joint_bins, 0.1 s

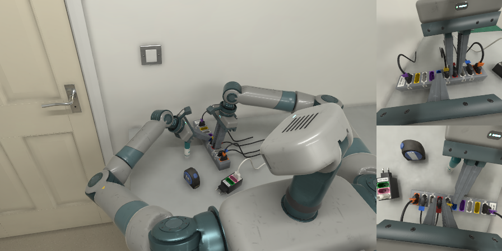R joints 83 26 -84 93 88 -85 150, 628 -59 879, -2 16 -99, 99 12 0, 16. L joints 58 26 -57 88 89 -62 -38, 678 -31 877, 9 -77 -63, -99 -12 -1, 0. Torso joints 653. Base. Camera -206 301 1741, 74 -20 -65, -25 -97 2

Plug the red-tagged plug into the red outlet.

132 126 130 127 131 124 130 31 128 128 128 128 128 128 128 0 128 128 128 128
